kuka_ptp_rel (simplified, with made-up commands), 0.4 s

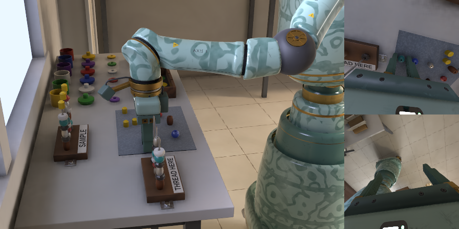R joints 2 120 20 136 -88 91 -157, 334 -307 276, 0 0 -100, 0 -100 0, 110. L joints 50 47 -33 71 92 -114 51, 538 444 16, 1 0 -100, 12 -99 0, 24. Torso joints 282. Camera 501 1329 520, -2 -90 -44, -100 2 -1

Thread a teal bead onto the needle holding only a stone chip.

L: PTP_REL {A1 0.63, A2 0.65, A3 -0.11, A4 0.93, A5 1.42, A6 -1.45, A7 1.20}
L: GRIP(0.0)
